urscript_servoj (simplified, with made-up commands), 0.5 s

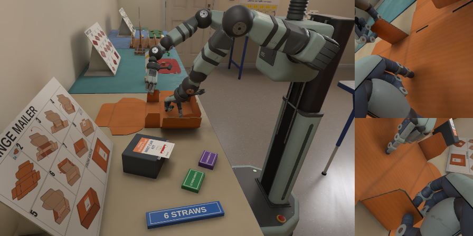R joints 101 19 36 62 0 -38 -103, 618 -113 853, 19 1 -98, 4 100 1, 5, tips 15 27 90, 15 52 91, 6 36 60, -8 34 54. L joints 112 2 21 95 -8 9 -48, 519 12 811, 2 -2 -100, -64 77 -3, 60, tips 13 12 102, 13 -84 105, 6 -37 62, -9 -34 55. Torso joints 717. Base. Camera 608 929 1318, -10 -86 -50, -99 10 4
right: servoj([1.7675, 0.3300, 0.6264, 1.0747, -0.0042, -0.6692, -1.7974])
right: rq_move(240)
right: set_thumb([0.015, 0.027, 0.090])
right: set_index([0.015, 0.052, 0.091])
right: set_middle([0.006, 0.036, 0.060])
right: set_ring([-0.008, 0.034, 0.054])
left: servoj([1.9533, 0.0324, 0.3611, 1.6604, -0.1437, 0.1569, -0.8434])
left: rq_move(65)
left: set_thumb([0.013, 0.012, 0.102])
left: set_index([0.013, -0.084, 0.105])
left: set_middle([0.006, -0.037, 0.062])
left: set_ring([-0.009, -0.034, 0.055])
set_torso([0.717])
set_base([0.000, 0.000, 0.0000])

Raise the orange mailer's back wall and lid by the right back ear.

right: servoj([1.7674, 0.3242, 0.6069, 1.0490, -0.0071, -0.6962, -1.8165])
right: rq_move(255)
right: set_thumb([0.015, 0.031, 0.091])
right: set_index([0.015, 0.047, 0.092])
right: set_middle([0.006, 0.037, 0.063])
right: set_ring([-0.008, 0.034, 0.056])
left: servoj([1.9235, 0.0334, 0.3519, 1.6456, -0.1532, 0.1619, -0.8601])
left: rq_move(112)
left: set_thumb([0.010, 0.000, 0.105])
left: set_index([0.013, -0.075, 0.107])
set_base([0.000, 0.000, -0.0001])
